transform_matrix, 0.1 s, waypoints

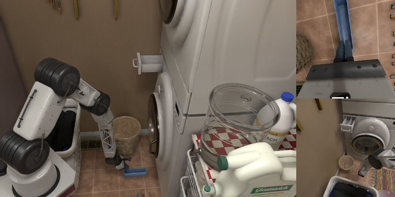R 640 19 108, 42 -39 -82, -68 -74 0, 3. Camera -153 -778 1767, 60 47 -64, 65 -76 5
matrix: 0.602 -0.678 0.422 0.640 -0.556 -0.735 -0.388 0.019 0.573 -0.001 -0.819 0.108; gripper: 0.003

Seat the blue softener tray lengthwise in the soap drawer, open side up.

matrix: 0.602 -0.677 0.422 0.663 -0.556 -0.736 -0.387 0.000 0.573 -0.001 -0.819 0.060; gripper: 0.006
